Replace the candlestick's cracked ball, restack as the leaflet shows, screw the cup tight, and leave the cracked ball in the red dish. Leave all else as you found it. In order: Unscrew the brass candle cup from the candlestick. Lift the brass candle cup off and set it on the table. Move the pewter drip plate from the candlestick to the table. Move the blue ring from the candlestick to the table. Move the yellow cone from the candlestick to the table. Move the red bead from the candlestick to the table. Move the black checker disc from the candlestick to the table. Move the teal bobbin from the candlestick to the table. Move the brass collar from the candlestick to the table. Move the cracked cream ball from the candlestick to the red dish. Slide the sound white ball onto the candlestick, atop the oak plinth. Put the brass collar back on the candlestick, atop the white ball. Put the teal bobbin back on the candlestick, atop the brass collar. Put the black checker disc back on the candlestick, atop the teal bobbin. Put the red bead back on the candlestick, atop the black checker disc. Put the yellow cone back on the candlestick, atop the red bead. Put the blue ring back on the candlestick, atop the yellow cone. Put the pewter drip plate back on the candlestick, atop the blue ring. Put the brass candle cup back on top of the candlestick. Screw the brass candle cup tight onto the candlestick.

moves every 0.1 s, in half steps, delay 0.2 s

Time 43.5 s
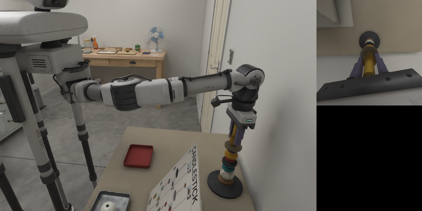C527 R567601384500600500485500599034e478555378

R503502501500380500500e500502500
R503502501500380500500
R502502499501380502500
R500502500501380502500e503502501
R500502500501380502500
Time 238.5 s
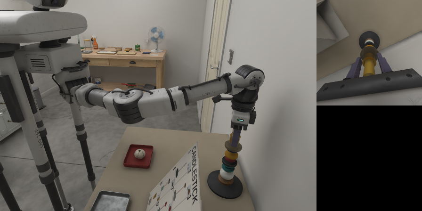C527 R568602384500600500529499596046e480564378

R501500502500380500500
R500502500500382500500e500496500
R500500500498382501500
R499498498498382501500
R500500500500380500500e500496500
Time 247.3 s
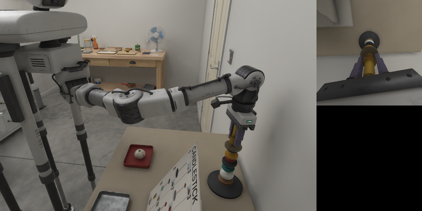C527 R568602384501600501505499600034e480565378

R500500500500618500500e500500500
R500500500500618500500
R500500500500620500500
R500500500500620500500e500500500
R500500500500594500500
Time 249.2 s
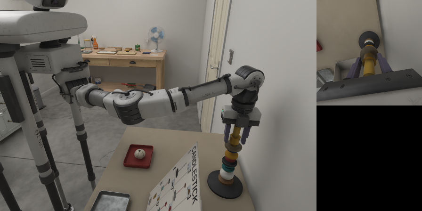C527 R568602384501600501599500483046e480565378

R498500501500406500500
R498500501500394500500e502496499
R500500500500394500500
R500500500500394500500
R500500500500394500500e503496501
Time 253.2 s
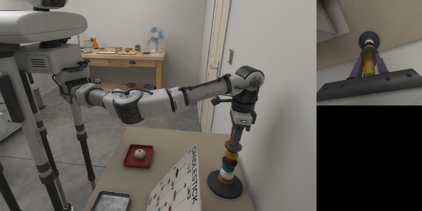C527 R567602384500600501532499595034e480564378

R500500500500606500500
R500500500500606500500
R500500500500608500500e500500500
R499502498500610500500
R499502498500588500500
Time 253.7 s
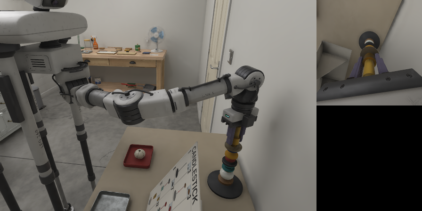C527 R567602384500600501595499532035e480565378

R499502498500548500500
hold
hold
R500502500500534500500
R500502500500562500500e500500500
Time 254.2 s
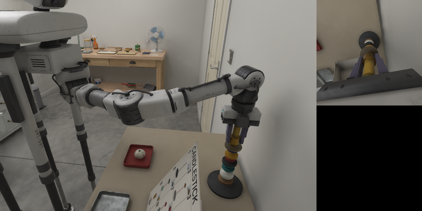C527 R568602384501600501599500484034e480565378

R498502501500552500500
R499502498500524500500
R500502500
hold
hold
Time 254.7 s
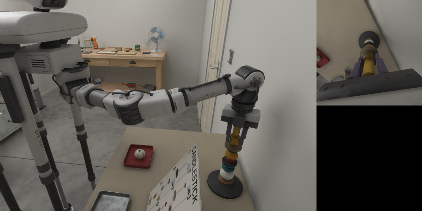C527 R567602384500600501590500456034e480565378

R500502500500502500536
hold
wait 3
R500500500500500500500
hold
hold
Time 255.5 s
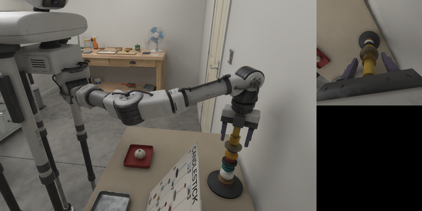C527 R567602384500600501589500455070e480565378

R501488502
R501470502
R500444500
R499420498
R492408502500496500540e502438517
R483408507500488500500e489428510
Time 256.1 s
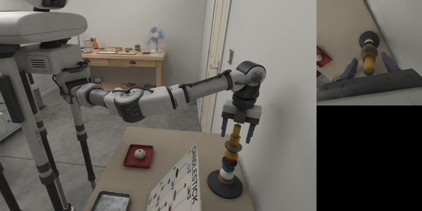C527 R568597384500600501589500455070e481563379

R469428510500480500500e477444490
R457458513500472500500e464466471
R450480517500466500500e458482459
R448490516500464500500e455486458
R449490518500464500500e454480463
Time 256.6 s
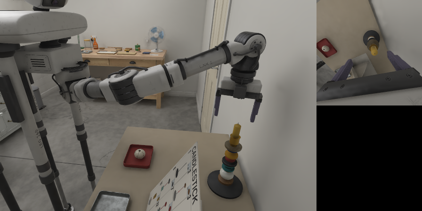C527 R562578386501600500594500467108e477549379

R449492518501466502500e455478470
R454494515501470502500
R463494511501476502500
R477496508500484500500
hold
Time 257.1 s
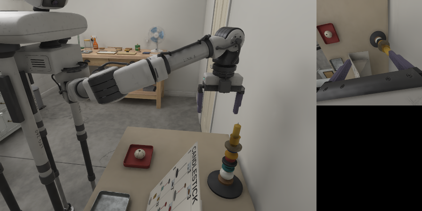C527 R549576390500600500600500496110e466545370

hold
R500500500501500502500
hold
hold
hold
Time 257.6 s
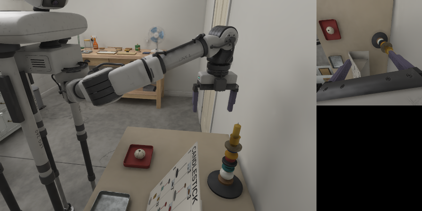C527 R546575391500600500600500503110e464545368

hold
hold
hold
hold
hold
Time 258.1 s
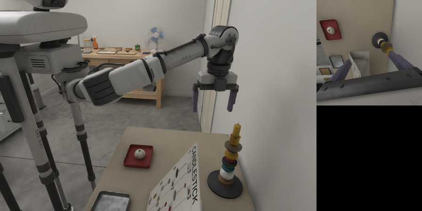C527 R546575392500600500600500504110e464545369

hold
hold
hold
hold
hold
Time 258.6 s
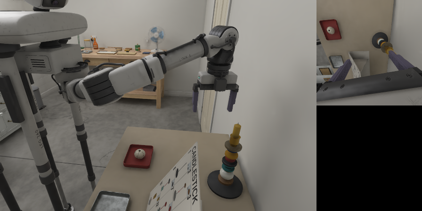C527 R546575391500600500600500504110e464545369

done
